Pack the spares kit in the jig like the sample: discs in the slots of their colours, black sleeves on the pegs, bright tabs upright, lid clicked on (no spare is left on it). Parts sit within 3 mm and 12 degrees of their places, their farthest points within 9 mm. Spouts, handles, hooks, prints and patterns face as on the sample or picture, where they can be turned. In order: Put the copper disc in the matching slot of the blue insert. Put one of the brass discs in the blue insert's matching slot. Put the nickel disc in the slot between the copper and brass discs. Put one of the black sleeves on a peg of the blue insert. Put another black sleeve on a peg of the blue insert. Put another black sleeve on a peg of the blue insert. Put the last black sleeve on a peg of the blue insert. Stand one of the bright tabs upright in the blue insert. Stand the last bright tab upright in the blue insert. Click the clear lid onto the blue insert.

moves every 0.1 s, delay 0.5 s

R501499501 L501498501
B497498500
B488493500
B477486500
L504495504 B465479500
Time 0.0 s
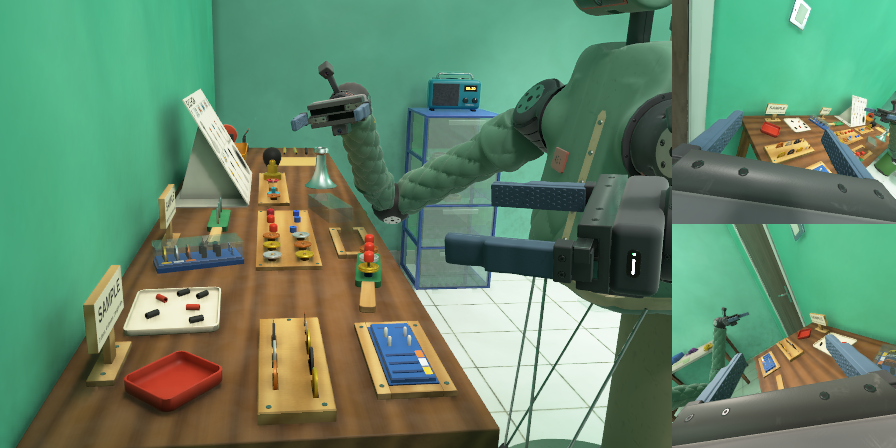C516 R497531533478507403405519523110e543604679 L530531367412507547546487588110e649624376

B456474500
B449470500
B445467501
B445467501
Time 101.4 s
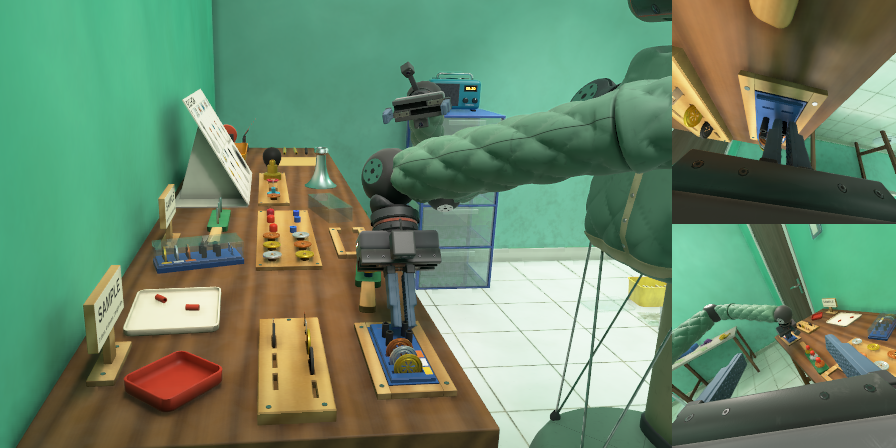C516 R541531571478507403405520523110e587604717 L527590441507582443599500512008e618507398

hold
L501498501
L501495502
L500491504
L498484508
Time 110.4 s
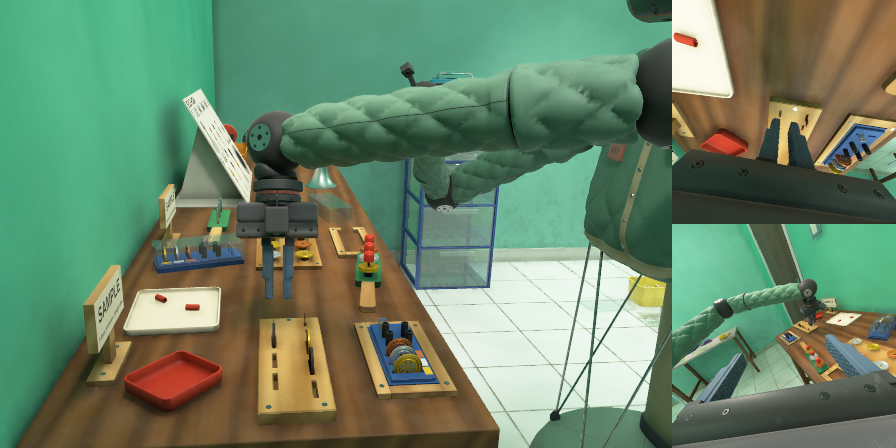C516 R541531571478507403405520523110e587604717 L483585449504594467600499508013e596508415

hold
hold
hold
L502498499
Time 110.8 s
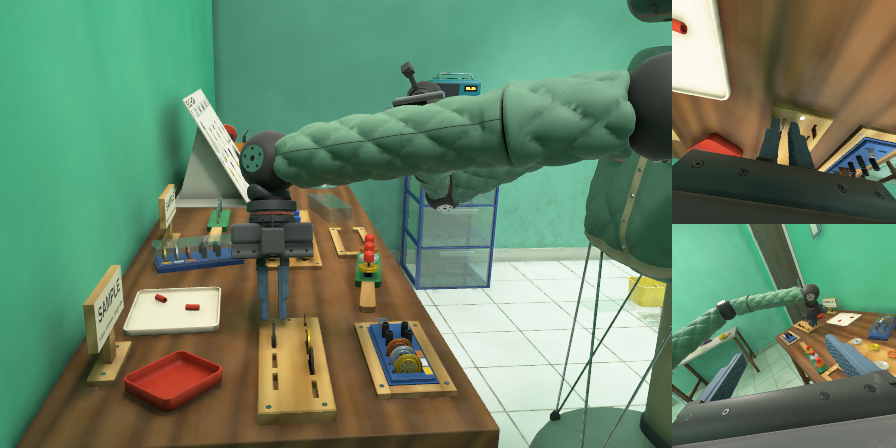C516 R541531571478507403405519523110e587604717 L482590447505594467599500512013e594511415

hold
hold
L501499500
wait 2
L501498500500500500487
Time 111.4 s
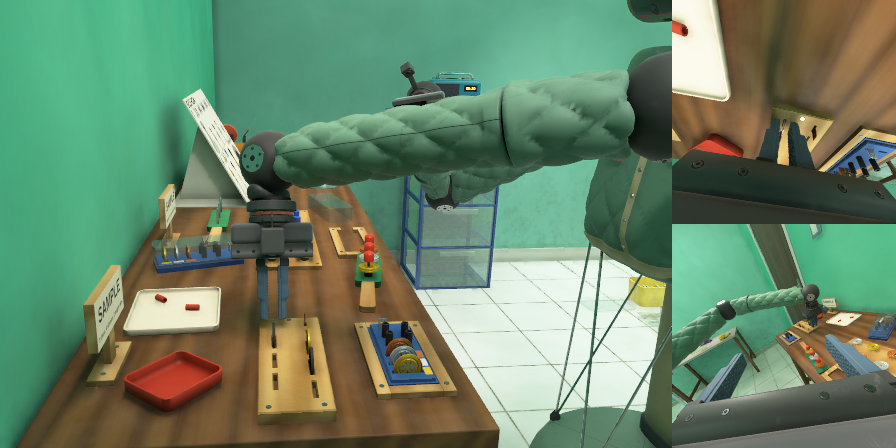C516 R541531571478507403405520523110e587604717 L482590447504594467599500512013e594511415

hold
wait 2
L501496500
L501492500
L504484500500503500500
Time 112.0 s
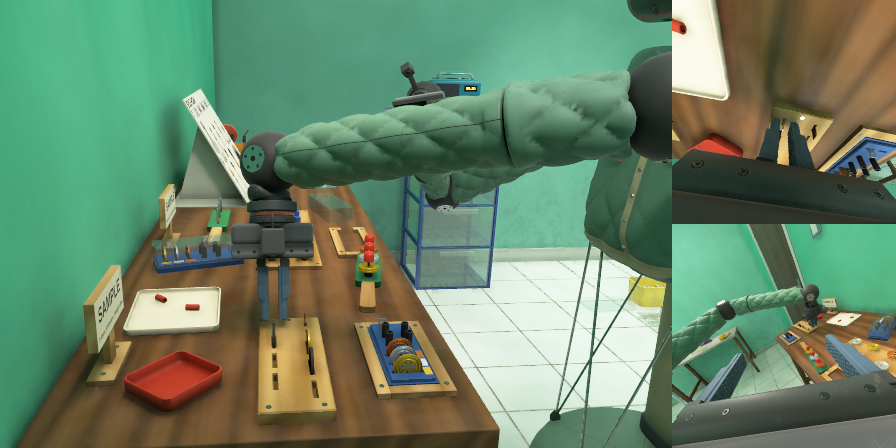C516 R541531571478507403405520523110e587604717 L482590447504594467599500512004e594511415

L509475500500508500500
L517474500500516500500
L524482500500524500500e523492483
L529493500500529500500
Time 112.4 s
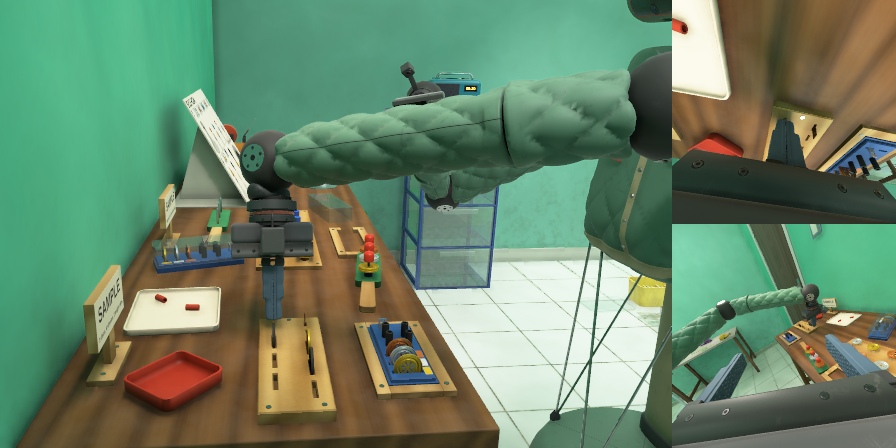C516 R541531571478507403405520523110e587604717 L482590447504594467599500512000e594511415

L531497501500531499500
L531498501500531499500
L530497501500531500500
L531497500501530500500
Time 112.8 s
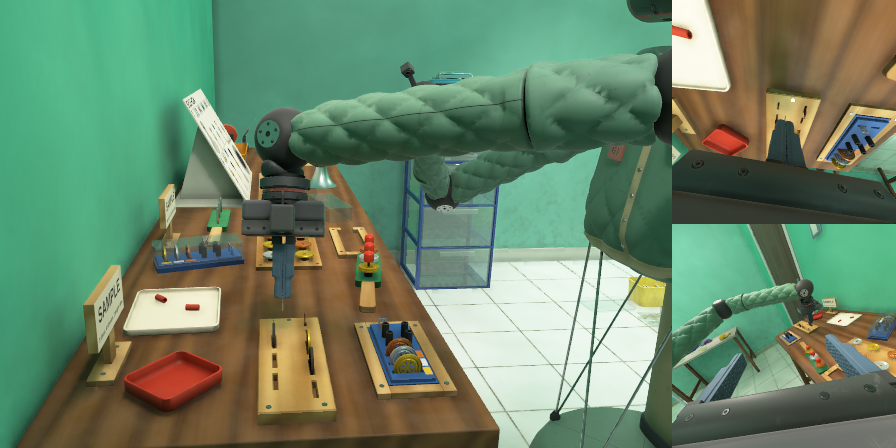C516 R541531571478507403405520523110e587604717 L486581447499594467600500496000e599508412

L531497501501530500500e535506480
L531496501500531500500e535505482
L530496501500531500500e535507483
L531498501500531499500e535511484
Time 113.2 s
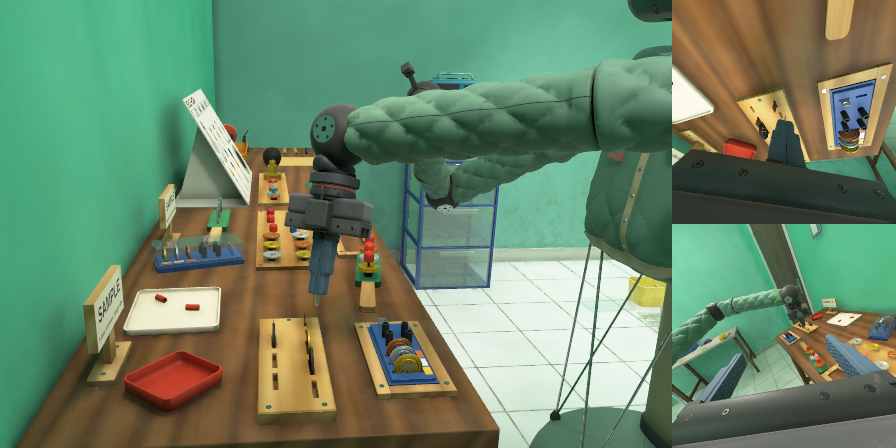C516 R541531571478507403405520523110e587604717 L499580447485594470589499454000e613507401

L531498501500531500500e536511485
L529503501500529500500
L524510501500524500500
L517516502500517499500
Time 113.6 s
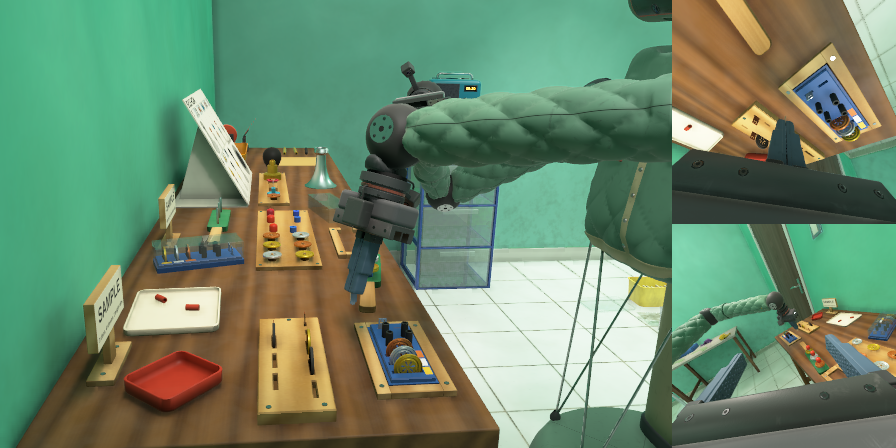C516 R541531570478507403405519523110e587604717 L511579447473594479561500421000e629509392

L508513501500508499500
L503509501
hold
hold
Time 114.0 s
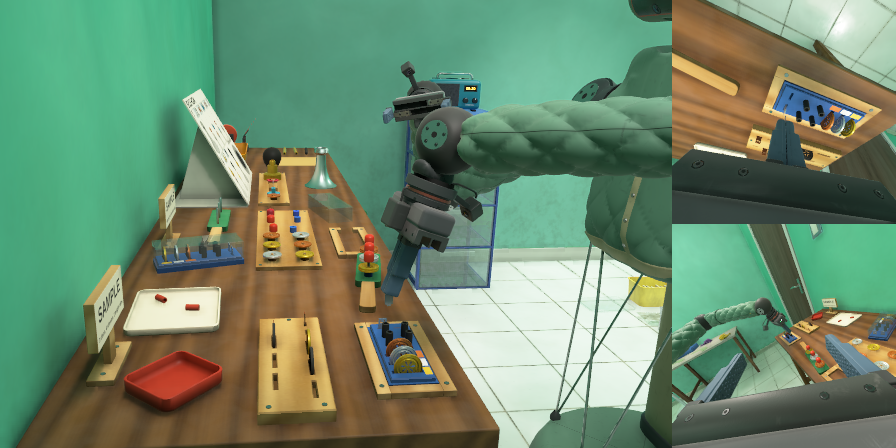C516 R542531570478507403405519523110e587604717 L523580447467594492523500403000e646513385

hold
hold
hold
L500498502
